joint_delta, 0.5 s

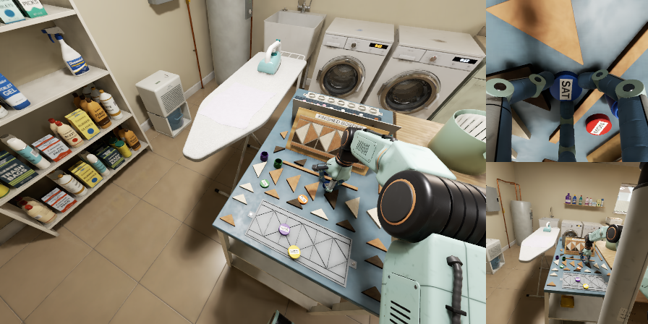R joints -20 51 61 -4 58 12, 582 223 14, 0 0 -100, 99 17 0, 32, tips 0 -25 145, 19 11 144, -21 12 145. Torso joints 202. Base. Camera 38 256 665, 51 38 -77, 60 -80 0

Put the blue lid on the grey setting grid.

R486426603495474508485t500525487i471483481m531482479 B500500500
